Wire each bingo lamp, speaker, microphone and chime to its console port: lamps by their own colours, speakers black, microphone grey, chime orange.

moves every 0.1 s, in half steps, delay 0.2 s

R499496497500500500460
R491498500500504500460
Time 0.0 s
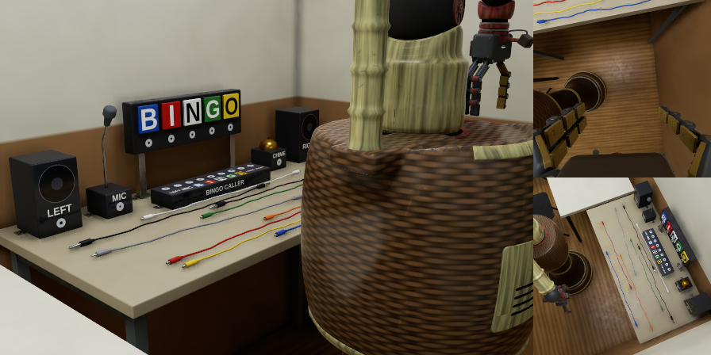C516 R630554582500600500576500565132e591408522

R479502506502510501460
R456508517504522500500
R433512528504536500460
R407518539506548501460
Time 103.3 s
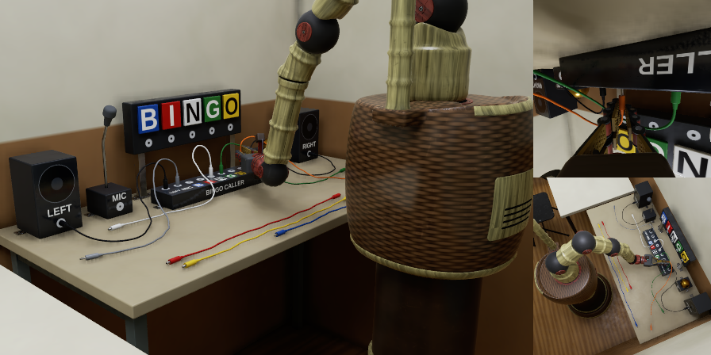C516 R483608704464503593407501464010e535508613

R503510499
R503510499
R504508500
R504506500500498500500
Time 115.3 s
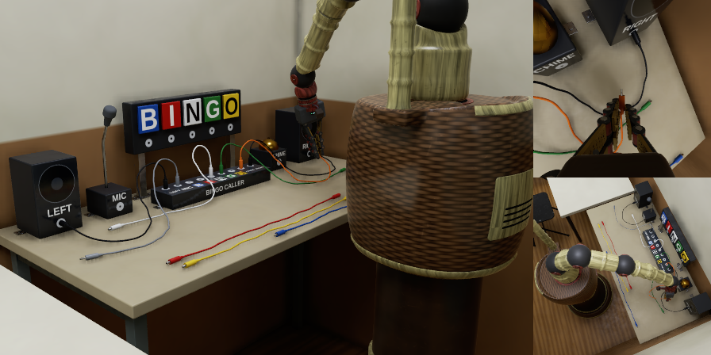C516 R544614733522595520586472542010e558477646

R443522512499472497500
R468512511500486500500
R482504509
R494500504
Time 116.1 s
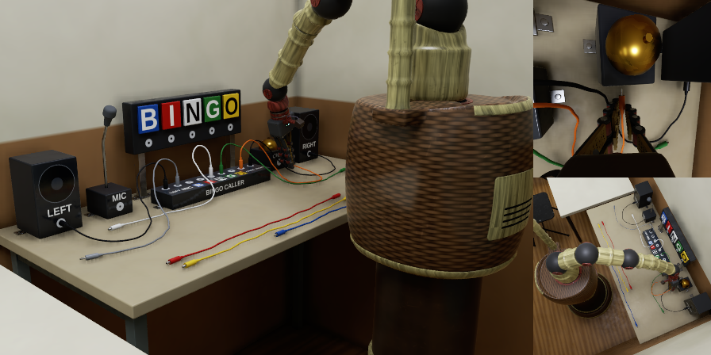C516 R523623735519594527561467572010e547487646

hold
R503496499
hold
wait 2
R497494501
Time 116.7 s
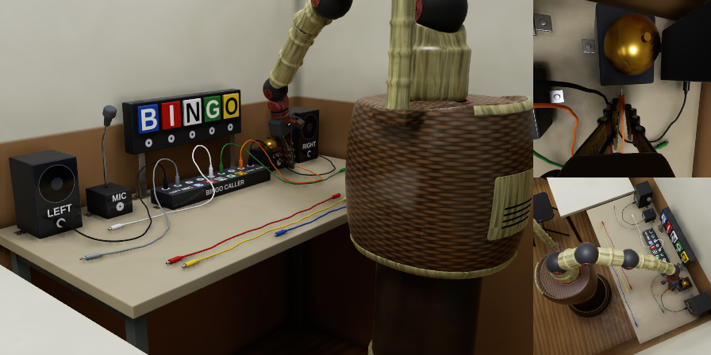C516 R523623735519594527562467572010e547488646

R496494505
R492494507
R492496507
R490494506
R494494504
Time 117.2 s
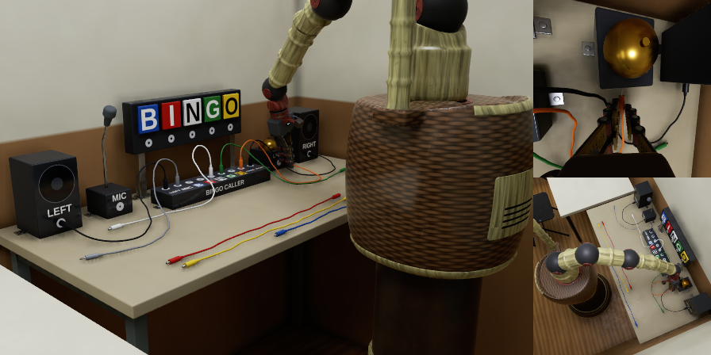C516 R522622736519594527562467572010e547488647

hold
R499496502
hold
hold
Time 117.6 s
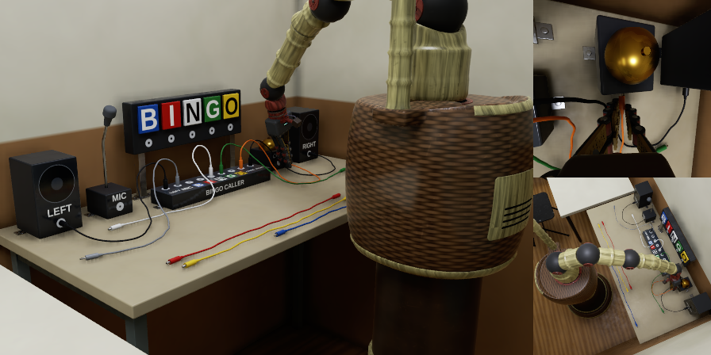C516 R521622737519594527561467572010e546489647

R496494503505502498500
R491494505509500495500
R485492508512500495500
R481490511512498495500
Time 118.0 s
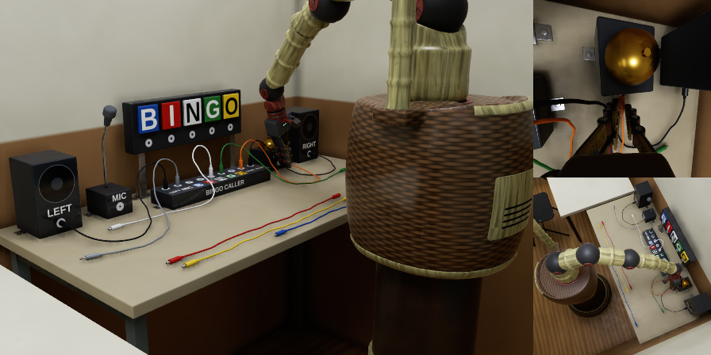C516 R520622738520594528562465571010e546490647

R479490512511498496500
R478488514512498499500
R480488513512498499500
R485488508510496498500
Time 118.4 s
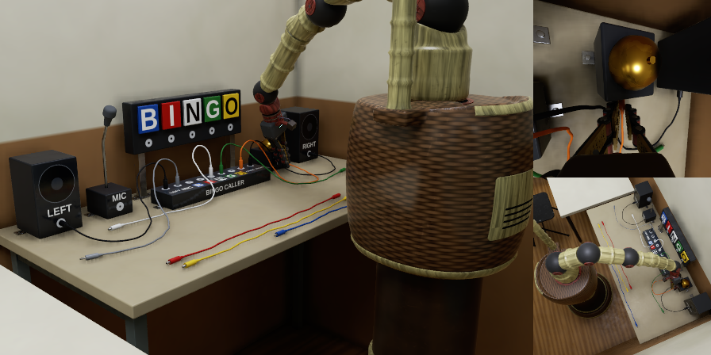C516 R518623739525591534560458568010e543493645

hold
hold
R491490505504498502500
R497492501503498499500
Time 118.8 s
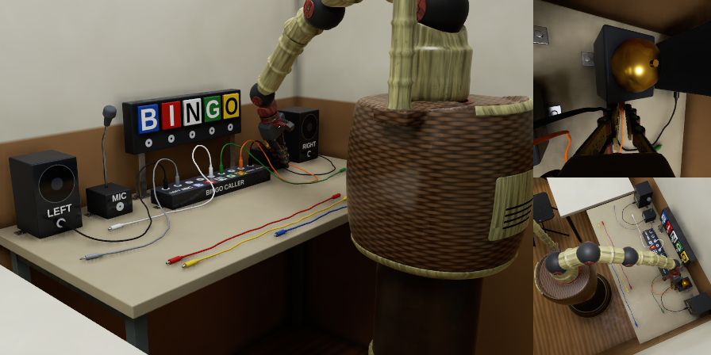C516 R518623739527589537558454567010e542495644

R503494499501500498500
R504494497
R504496495
R504496495500500500500
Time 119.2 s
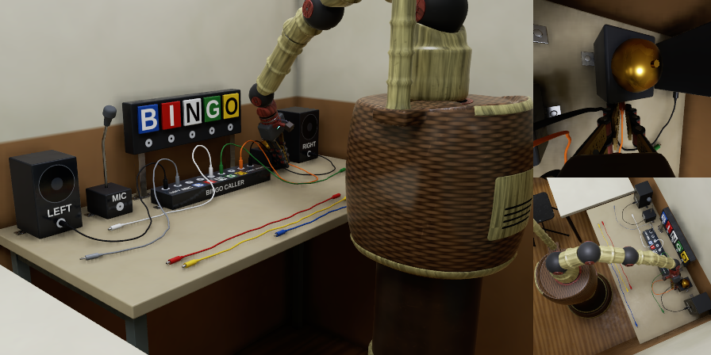C516 R518623739529588537557453567010e541494644

hold
hold
R504496495500500500510
hold
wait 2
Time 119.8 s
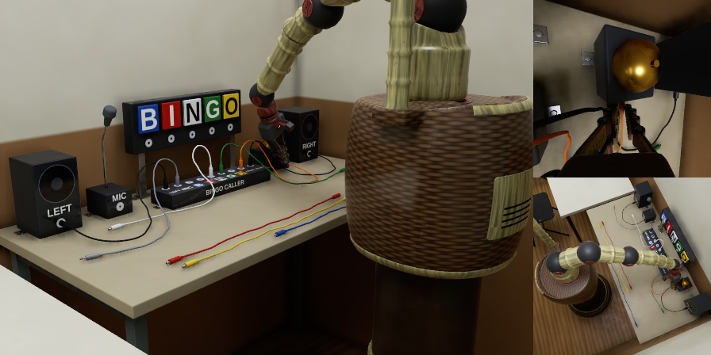C516 R518623739528589537557454568010e542494643

hold
hold
R501496498
hold
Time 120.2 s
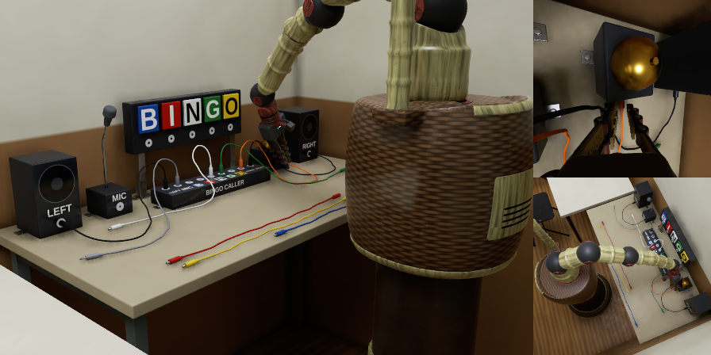C516 R519622739528589537557454568020e542493643

hold
hold
hold
R501490494
R502482487500502500500
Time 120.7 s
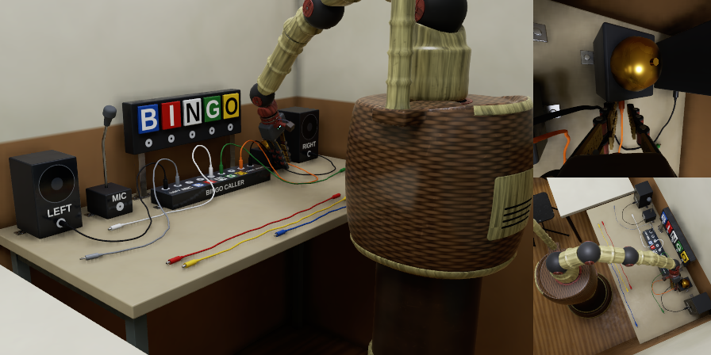C516 R519623739528589537557453567020e542494643

R504466478501508503500
R510452465502516505500
R522440446500528509500
R536434431500538513500
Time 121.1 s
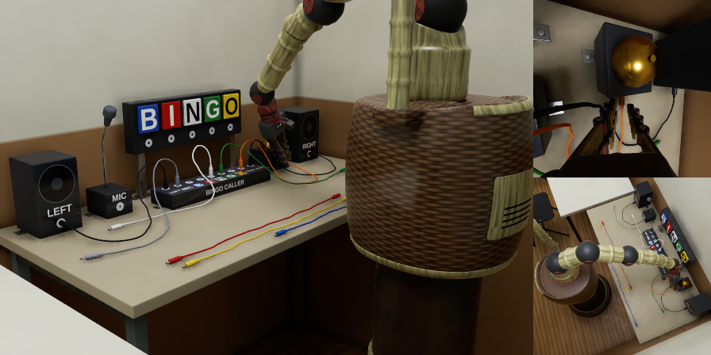C516 R519621737529589537558454567020e542490642

R548432419500548518500
R561438407499558520500
R564452400501564521500
R565466394500564522500
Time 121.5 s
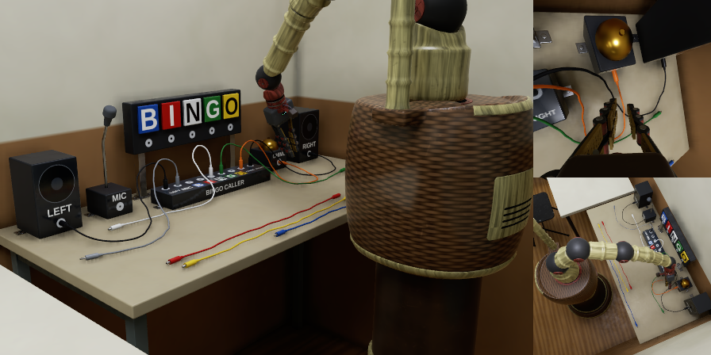C516 R525607723528591531578459548020e547473635

R563484388498564521500
R562496386498564521500
R557510383498564521500
R554520384500564522500
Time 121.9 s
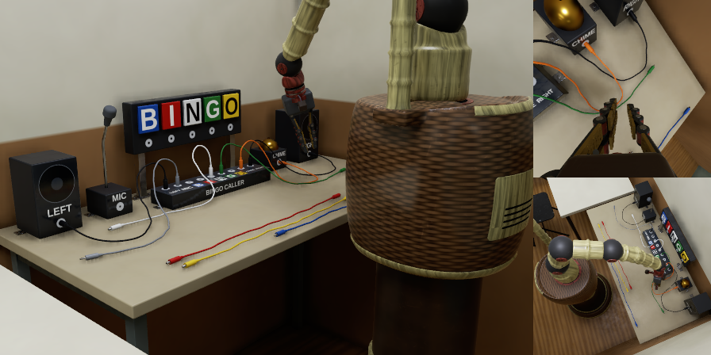C516 R538600702524595520596474508020e556457626

R551532387500564522500
R549540395499560520500
R541542415500552518500
R532540435499542515500
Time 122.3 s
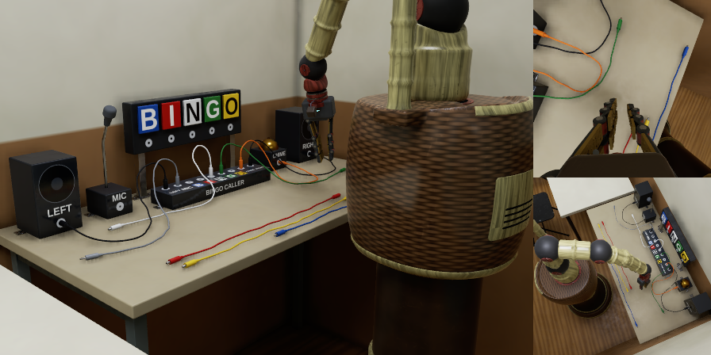C516 R549604678516598512593489465020e565450616

R521532457499530511500
R513522473499518506500
R506508487501508503500
R504500493
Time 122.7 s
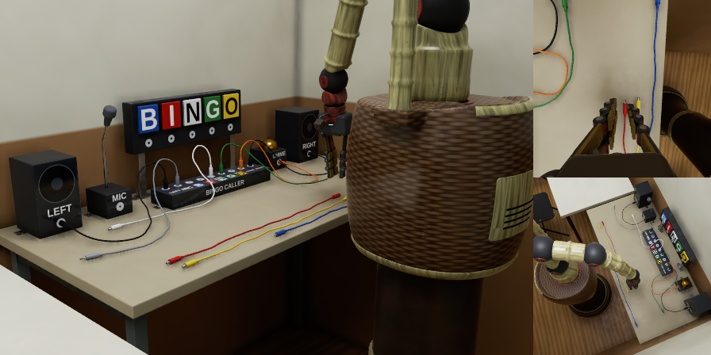C516 R556613664508599508578499437020e570452613

R501496498500500500500
hold
hold
hold
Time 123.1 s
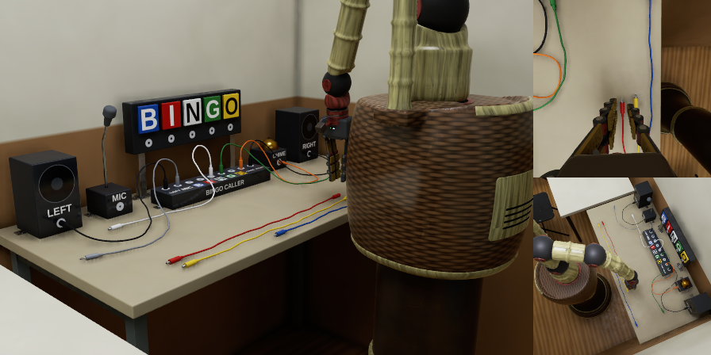C516 R557614663507599508576500435020e571452613

hold
R494508490496502503500
R487522480496502505500
R483540476493502505500
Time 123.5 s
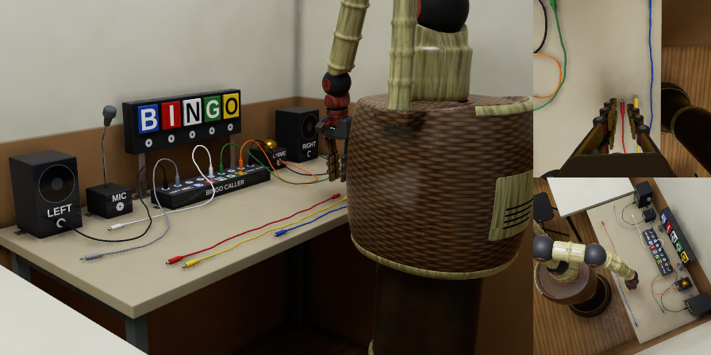C516 R557615663507599508576500435020e571452613

R481548475492502507500
R488546483
R497538492
R501526498
